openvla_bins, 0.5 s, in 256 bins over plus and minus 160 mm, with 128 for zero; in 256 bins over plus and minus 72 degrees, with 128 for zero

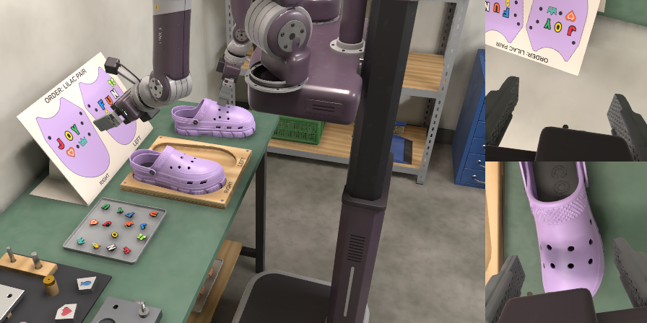R -63 -218 1625, -30 77 57, 3 -58 81, 94. L -277 -114 1101, -64 14 75, -51 66 -55, 94. Base. Camera 903, -1 -81 -58

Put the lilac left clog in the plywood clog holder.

105 166 157 128 128 129 255 128 128 128 128 128 128 255 128 128 128
